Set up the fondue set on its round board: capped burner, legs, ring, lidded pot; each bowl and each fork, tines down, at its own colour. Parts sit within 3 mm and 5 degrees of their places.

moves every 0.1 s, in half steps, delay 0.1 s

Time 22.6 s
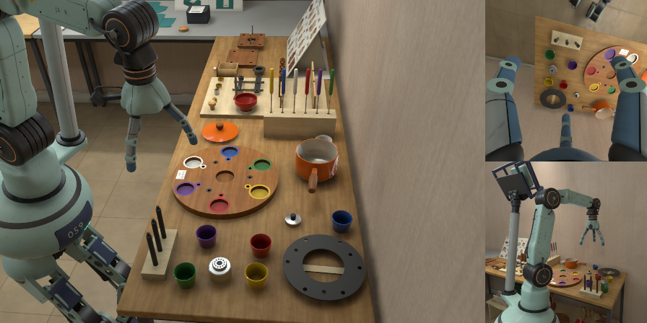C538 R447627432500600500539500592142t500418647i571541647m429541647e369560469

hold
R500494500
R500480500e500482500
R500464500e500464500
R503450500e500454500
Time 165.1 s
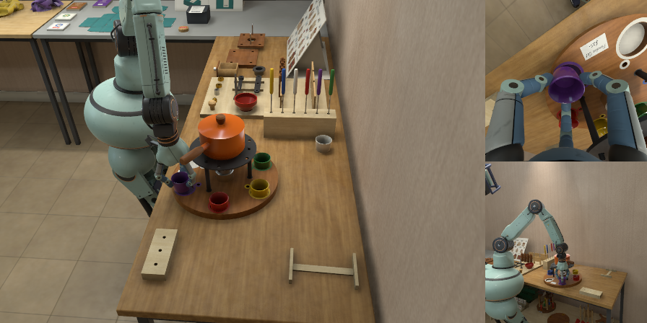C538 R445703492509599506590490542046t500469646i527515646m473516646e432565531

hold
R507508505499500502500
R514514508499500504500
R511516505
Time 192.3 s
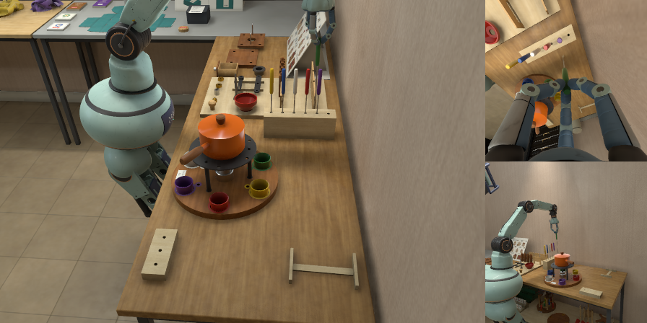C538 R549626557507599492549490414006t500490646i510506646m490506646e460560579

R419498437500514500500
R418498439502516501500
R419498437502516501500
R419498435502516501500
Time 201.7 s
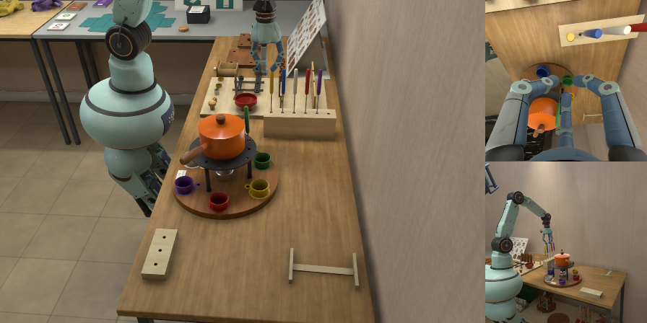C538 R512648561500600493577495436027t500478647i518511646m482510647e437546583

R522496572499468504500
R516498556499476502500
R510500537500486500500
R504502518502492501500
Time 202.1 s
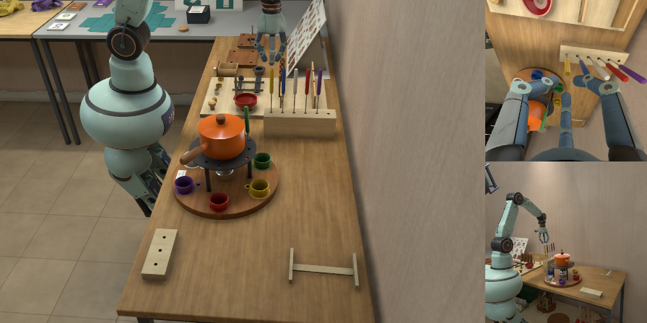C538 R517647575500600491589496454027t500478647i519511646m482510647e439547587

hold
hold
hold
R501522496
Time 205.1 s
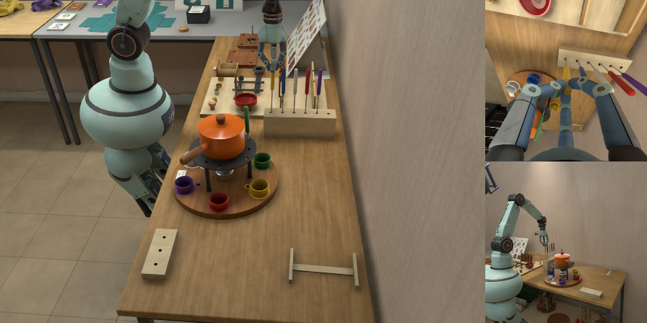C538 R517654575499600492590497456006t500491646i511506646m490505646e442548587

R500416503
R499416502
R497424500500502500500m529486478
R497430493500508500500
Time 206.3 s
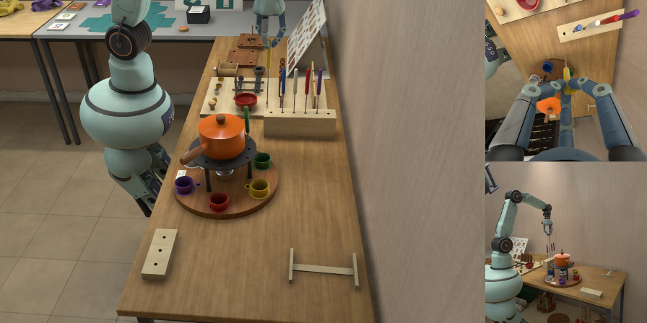C538 R513627555499600495562497422006t500492646i511506646m490505646e433544582

R492496435500536497500
R492494435500536497500
R489494436500536500500i472484477m529487478
R489494436500536500500
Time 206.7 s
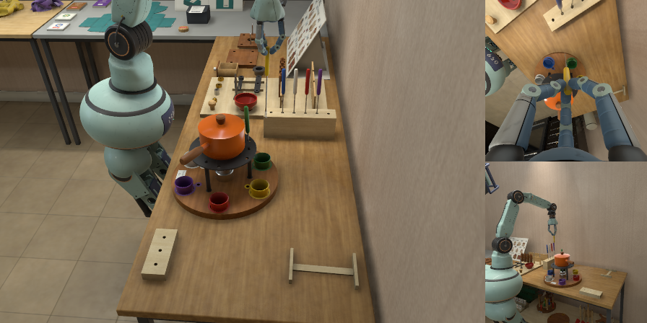C538 R511626542499600495542496409006t500492646i511506646m490505646e434545579

R489494436500536497500
R489494436500538497500
R488494437500536500500
R488494437500536500500
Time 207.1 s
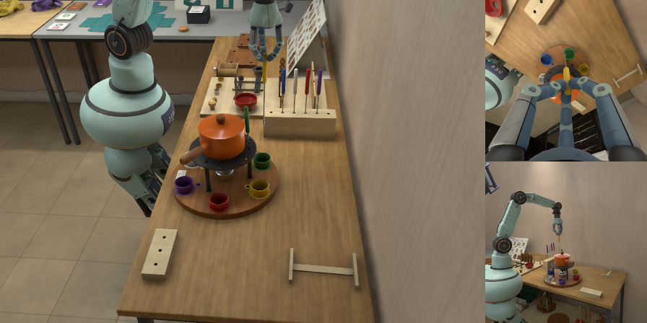C538 R509624528499600496514496401006t500492645i511506646m490506646e436547574

R487494436500536497500
R484496437500536497500
R481498437500536500500
R480500439500536500500
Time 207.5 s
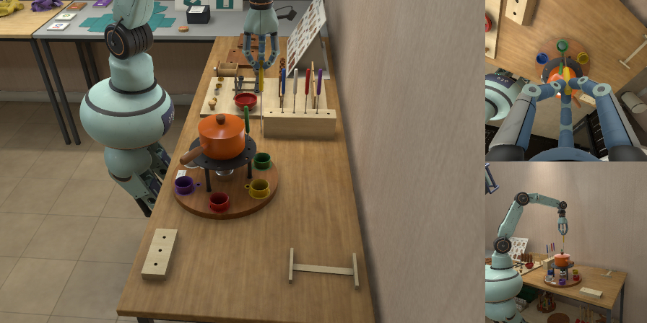C538 R506623514499600497487497401006t500492645i511506646m490506646e438549568

R476504441500536500500
R472506443500536500500t500520487i471484477m529487478
R468510448500534500500
R468512455500532500500
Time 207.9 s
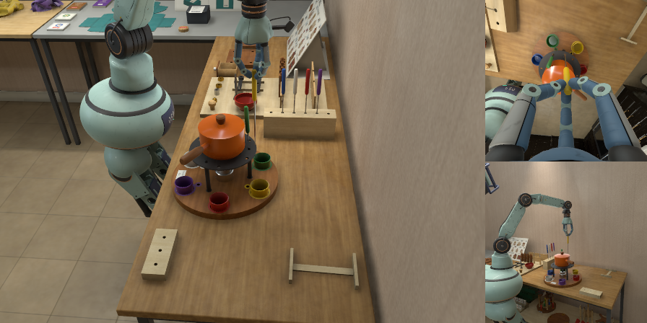C538 R500624500498600498457498410006t500492645i511507646m490506646e439552560

R473514469500526500500
R483514483498518499500
R492508494
R498502499
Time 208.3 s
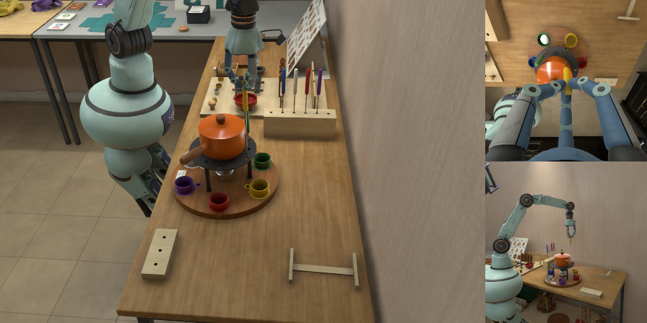C538 R495627494499600499443498418006t500492645i511507646m490506646e438552558

hold
hold
R500502497
R499502494
R499504494
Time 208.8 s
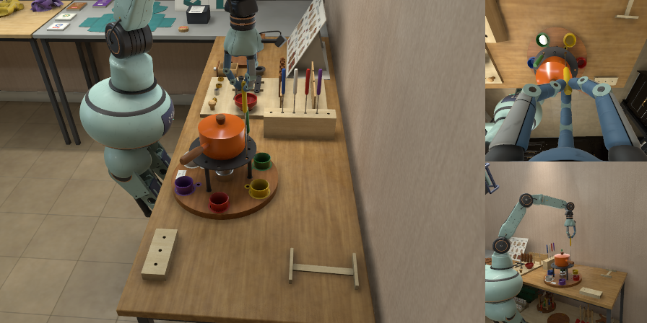C538 R495627494499600498443498418006t500492645i511507646m490506646e438552558

R500506497
R500510500
R500514500
R500510500
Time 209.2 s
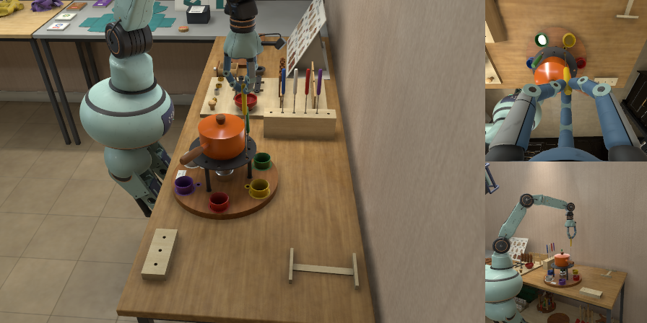C538 R495629493499600498443498418006t500492645i511507646m490506646e438553558

hold
hold
R502514504499500502500t500519488i470485476m530488478
R504530508
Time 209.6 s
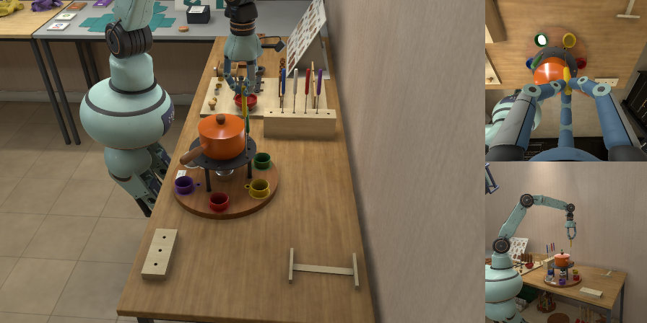C538 R495630493499600498443497418006t500492645i511507646m490506646e439553558

R505540506496500502500
R505544503
R502550504
R500552500
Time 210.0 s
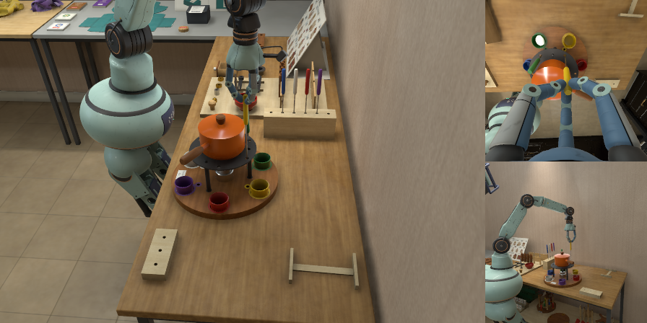C538 R496638494497600496443495418006t500492645i511507646m490506646e440553558

R500554497
R500552500
R500544500
R500534500
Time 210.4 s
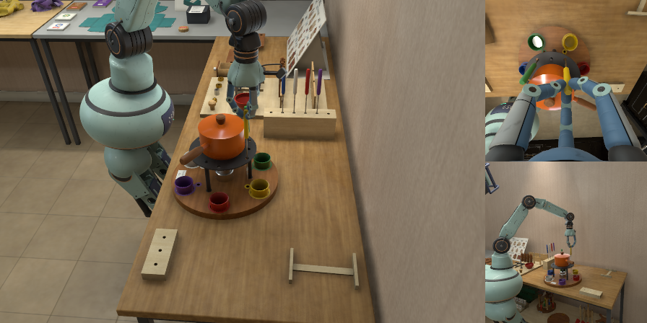C538 R496650494497600496443495418006t500492645i511507646m490506646e442555556

R500518500
hold
R500500500
hold
hold
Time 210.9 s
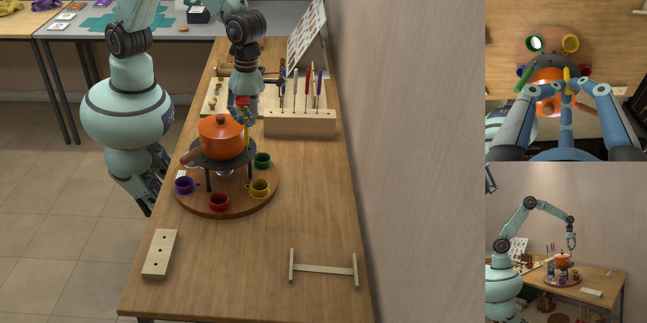C538 R496654494498600496443495418006t500492645i511507646m490506646e443557555

R498502499
hold
R500504500
R500506500
R500510500
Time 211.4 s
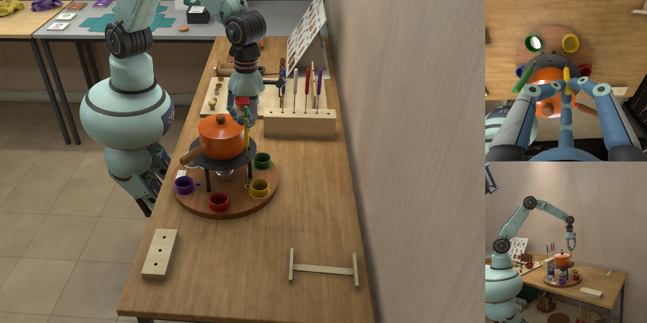C538 R496655494498600496443495418006t500492645i511507646m490506646e443557555

R500514500
R500510500
hold
hold
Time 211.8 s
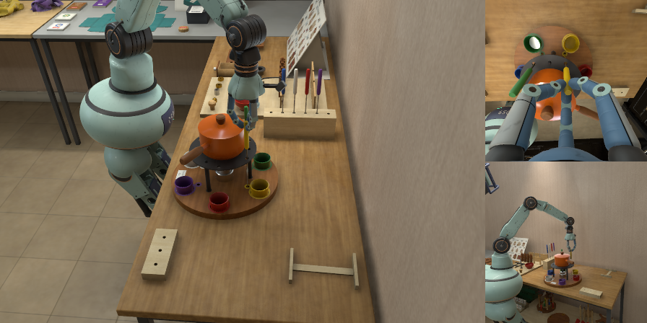C538 R496657494497600496443495418006t500492645i511507646m490506646e444557554

R498506499
R498512496503500500500t501518489i470484475
hold
R498504499t500514492i476488482m523490484
Rt500505498i491496496m509497496
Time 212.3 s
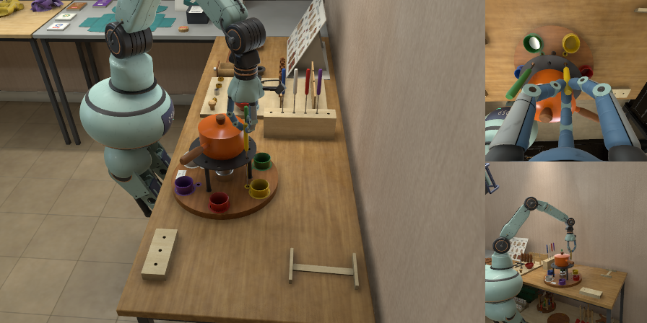C538 R495659494498600497443496418006t500492646i511507646m490506646e444558553

Rt500499500i501500500m499500500
Rt500497500i502501500m497502500
Rt500495500i504502500m496502500
Rt500492500i504503500m495503500
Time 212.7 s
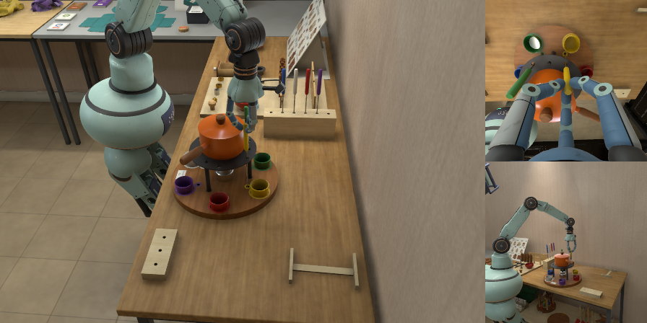C538 R495659494498600497443496418010t500489646i513508646m488507646e444558553

Rm497502500
Ri501500500
R500498500t500496500i502501500m497501500
R500494500
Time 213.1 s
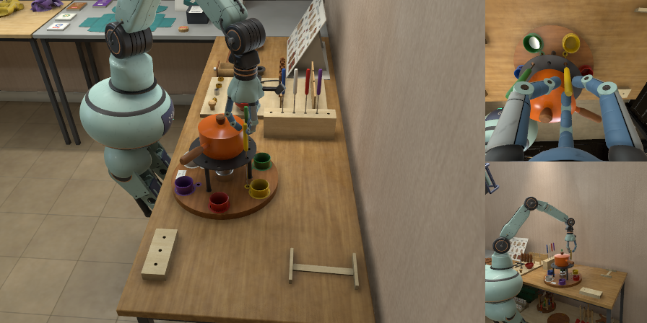C538 R495659494498600497443496418021t500482646i517510646m484509646e444558553

R500488500
R500472500
R502460504500498500500
R511464523500486500500
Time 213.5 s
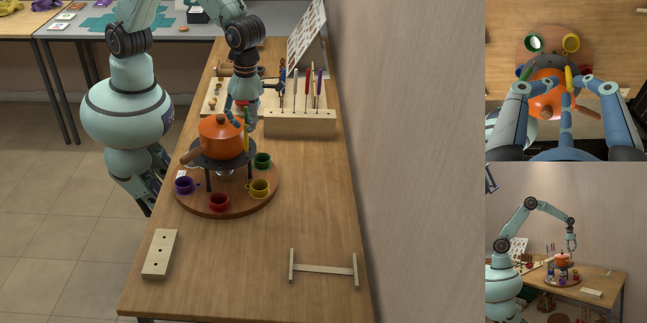C538 R495654494498600497443496418026t500479646i518511646m482510646e443556555

R519478543499472502500
R524486556499466502500
R526490560500464500500
R526492560502464501500
